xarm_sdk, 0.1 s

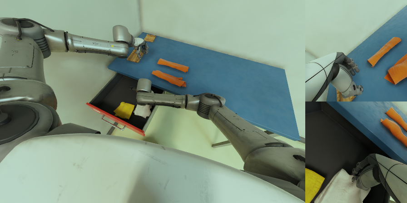R 477 162 50, -37 5 -93, 91 -14 -38, 0, tips 19 52 131, 29 63 136, 6 61 136, -11 55 132. L 739 245 260, 14 -6 -99, -93 34 -15, 39, tips 14 -23 134, 25 -79 135, 6 -78 135, -12 -79 131. Base. Head 14 60. Camera 121 19 728, 48 12 -87, 24 -97 0
right.set_servo_cartesian([476.7, 161.6, 50.4, -157.8, 0.2, 81.3])
right.set_gripper_position(0)
right.move_thumb(19.0, 51.9, 131.0)
right.move_index(28.8, 62.7, 136.1)
right.move_middle(6.0, 61.2, 135.6)
right.move_ring(-11.0, 55.3, 131.6)
left.set_servo_cartesian([739.0, 245.3, 259.6, -171.1, -0.1, -110.2])
left.set_gripper_position(324)
left.move_thumb(14.0, -22.9, 134.1)
left.move_index(25.2, -78.8, 135.1)
left.move_middle(6.2, -78.4, 135.4)
left.move_ring(-11.6, -79.3, 131.2)
base.move(0.0, 0.0, 0.0)
head.move(14.1, 59.9)

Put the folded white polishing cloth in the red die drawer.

right.set_servo_cartesian([486.8, 158.6, 43.0, -158.2, 0.0, 79.8])
right.move_thumb(22.8, 81.3, 113.9)
right.move_index(20.5, 38.0, 124.2)
right.move_middle(5.7, 48.2, 129.3)
right.move_ring(-11.0, 55.8, 130.8)
left.move_thumb(14.0, -22.7, 134.1)
left.move_ring(-11.5, -79.6, 131.2)
base.move(0.0, 0.1, 0.0)
